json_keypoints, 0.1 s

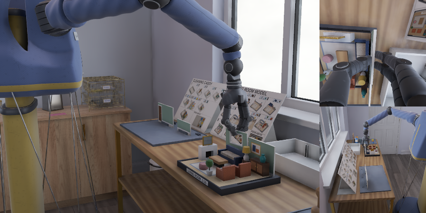R 789 -507 141, 6 -3 -100, 98 21 5, 0, tips 0 -11 176, 15 11 178, -15 11 178. Base. Camera 196 -1858 508, 19 96 -18, 98 -20 -2
{"arm": {"points": [781.8, -503.1, 261.0, 778.8, -508.6, 140.7, 798.4, -504.4, 141.7], "thumb": [0.0, -11.4, 176.2], "index": [15.2, 10.9, 178.1], "middle": [-15.2, 10.9, 177.9]}, "base": [0.0, 0.0, 0.000]}

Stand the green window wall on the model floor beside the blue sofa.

{"arm": {"points": [781.0, -509.9, 257.1, 778.5, -512.2, 136.7, 798.0, -508.0, 137.9], "thumb": [0.0, 8.2, 166.2], "index": [15.2, -5.8, 170.0], "middle": [-15.2, -5.8, 170.2]}, "base": [0.1, 0.1, 0.000]}
